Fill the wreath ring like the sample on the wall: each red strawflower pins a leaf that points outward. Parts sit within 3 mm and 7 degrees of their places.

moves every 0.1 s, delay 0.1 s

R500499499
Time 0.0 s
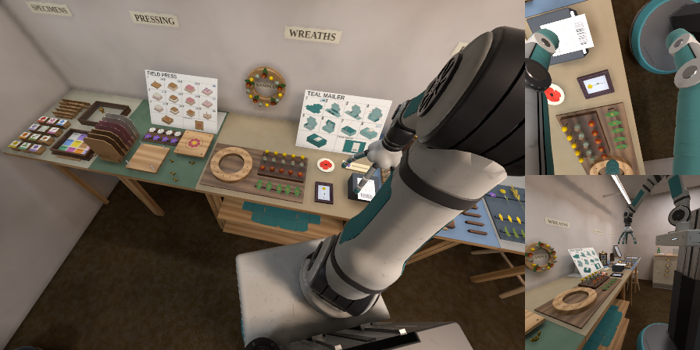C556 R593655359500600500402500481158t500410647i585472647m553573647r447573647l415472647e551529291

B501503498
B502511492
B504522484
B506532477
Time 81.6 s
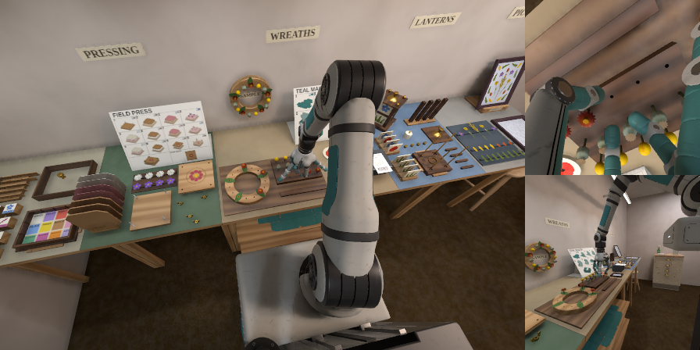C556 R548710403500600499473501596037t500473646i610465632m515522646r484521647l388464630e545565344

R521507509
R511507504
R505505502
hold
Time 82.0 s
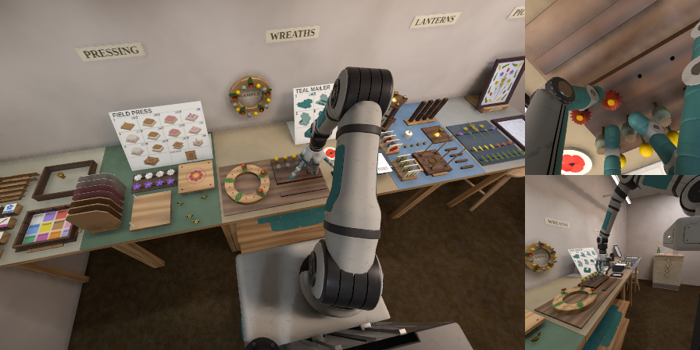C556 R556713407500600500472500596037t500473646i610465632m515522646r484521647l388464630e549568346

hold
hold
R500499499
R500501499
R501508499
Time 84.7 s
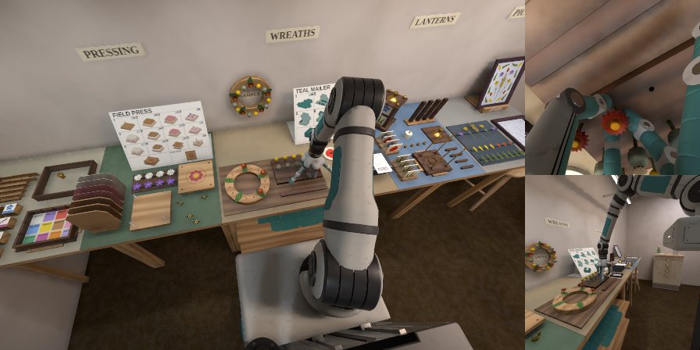C556 R557723406500600500472500596013t500485646i609465632m509512646r492511646l390464632e550575350

R500495499i501500499l500500499
R500491499t500500501i504499496m499499500r500501500l497499497
R501486499t500499501
R501482499t500501500i503499497m499500500r501499500l499500499
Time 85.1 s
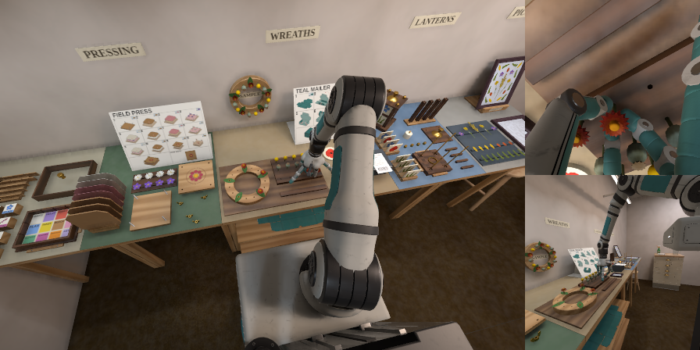C556 R557720406500600500472500596012t500486646i610465632m509511646r492511646l389464630e549573349

R500479499i501499499l503501503
R498478498500499500500r500499499l504501504
R487482494500495500500
R474486489500490500500r499501500l501500500
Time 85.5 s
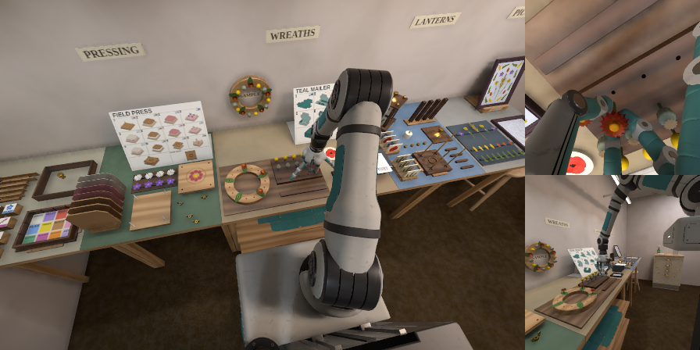C556 R556712406500600500470500596010t500487646i610464632m508511646r493510646l390464632e548566345

R460490485500483500500l499500499
R450493481500477500500
R445496478500472500500i499501501m500499500r501500500
R444497477499469500500l498499498
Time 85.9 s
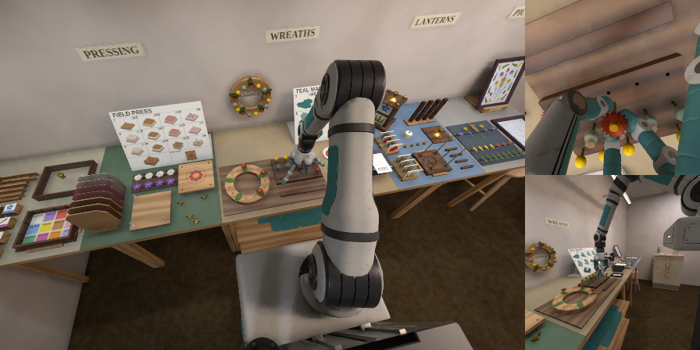C556 R537708399500600500444500583011t500487646i611464631m508511646r492511646l392465634e536560341

R443498478499467500500
R443498478500465501500i499500501
R444499477500465501500
R444500477500466501500m500501500
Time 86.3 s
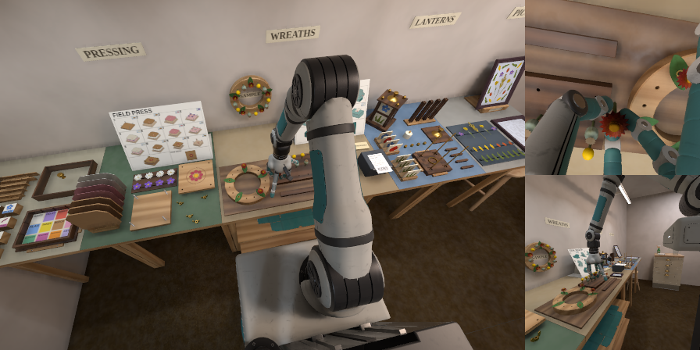C556 R511707389501600500410501544010t500487646i610464632m508511646r493511646l393465634e522557337

R443500478500467501500t500499500i501500499r499500500l497499497
R445500478500469500500l496499497
R450501480500474500500
R457502483499480501500t500501500m500499500
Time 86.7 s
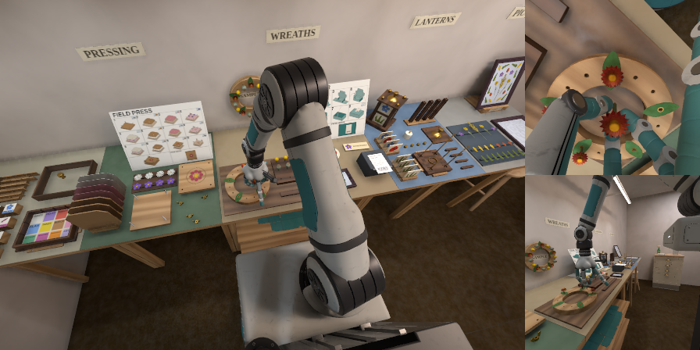C556 R486708380501600501400501496011t500486646i608465633m508511646r492511646l392465634e508558332

R467502487499486501500r501499500l499500499
R477502490500491501500i501499499l501500501
R487502494500495501500l502501502
R494502497500498501500
